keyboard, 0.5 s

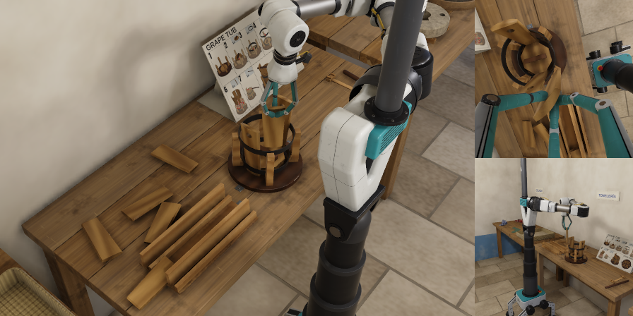R 106 1126 1295, -7 99 9, 8 10 -99, 7, tips 0 -17 198, 2 4 197, -6 4 197. Base. Camera 1459, 0 71 70, 100 0 0

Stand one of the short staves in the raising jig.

> f43 w20 i1 q4 j2 z3 index 1 -1 0
